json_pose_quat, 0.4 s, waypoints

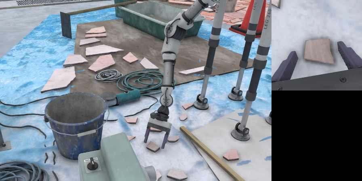R 595 49 29, 47 36 -81, 60 -80 -1, 84. Camera 1178 951 917, -40 -78 -48, -90 44 3
{"arm": {"position": [0.595, 0.049, 0.029], "rotation": [0.102, -0.902, -0.297, -0.295], "gripper": 0.084}}

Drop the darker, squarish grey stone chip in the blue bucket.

{"arm": {"position": [0.597, 0.051, 0.020], "rotation": [0.101, -0.903, -0.296, -0.295], "gripper": 0.044}}
